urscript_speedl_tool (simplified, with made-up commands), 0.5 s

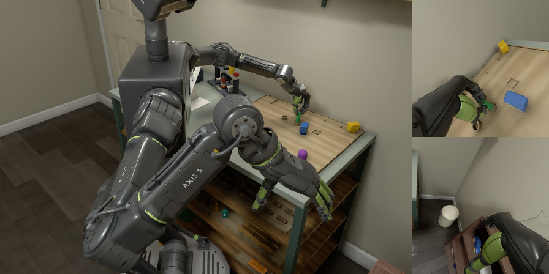R 148 443 437, 0 100 0, 100 0 -1, 96, tips 15 -12 123, 21 106 124, 4 106 125, -13 107 122, -28 104 102. L 416 724 1302, 0 100 -1, -90 0 -44, 11, tips 16 -33 124, 23 -59 125, 6 -59 126, -10 -40 64, -21 -39 58. Base. Camera 801, -1 55 84, 100 1 0

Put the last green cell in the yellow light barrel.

right: speedl(in_tool([0.000, -0.001, 0.000, 0.00, 0.00, 0.00]), a=5)
right: rq_move(0)
right: set_thumb([0.000, 0.000, 0.000])
right: set_index([0.000, 0.000, 0.000])
right: set_middle([0.000, 0.000, 0.000])
right: set_ring([0.000, 0.000, 0.000])
right: set_little([0.000, 0.000, 0.000])
left: speedl(in_tool([-0.129, 0.030, -0.119, 0.00, 0.00, 0.16]), a=5)
left: rq_move(255)
left: set_thumb([-0.002, 0.005, 0.001])
left: set_index([0.000, 0.000, 0.000])
left: set_middle([0.000, 0.000, 0.000])
left: set_ring([0.000, 0.000, -0.005])
left: set_little([-0.001, 0.000, -0.006])
set_base([0.000, 0.000, 0.000])
